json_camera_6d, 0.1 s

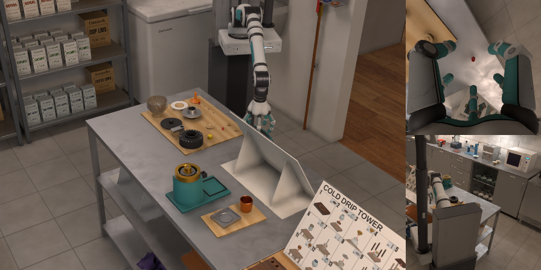R 258 -35 2461, -1 84 54, 55 46 -70, 99, tips 0 -63 147, 53 -17 147, 32 45 147, -33 45 147, -52 -17 147. Base. Camera 2146, 1 -84 -54
{"arm": {"position": [0.258, -0.035, 2.461], "rotation": [0.838, -0.289, 0.463, 0.545, 0.460, -0.701], "gripper": 0.099, "thumb": [0.000, -0.063, 0.147], "index": [0.053, -0.017, 0.147], "middle": [0.032, 0.045, 0.147], "ring": [-0.033, 0.045, 0.147], "little": [-0.052, -0.017, 0.147]}, "base": [0.000, 0.000, 0.000]}

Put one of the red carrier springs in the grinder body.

{"arm": {"position": [0.257, -0.035, 2.461], "rotation": [0.838, -0.289, 0.462, 0.545, 0.460, -0.701], "gripper": 0.080, "thumb": [0.000, -0.054, 0.147], "index": [0.042, -0.014, 0.147], "middle": [0.025, 0.035, 0.147], "ring": [-0.026, 0.036, 0.147], "little": [-0.041, -0.014, 0.147]}, "base": [0.000, 0.000, -0.001]}
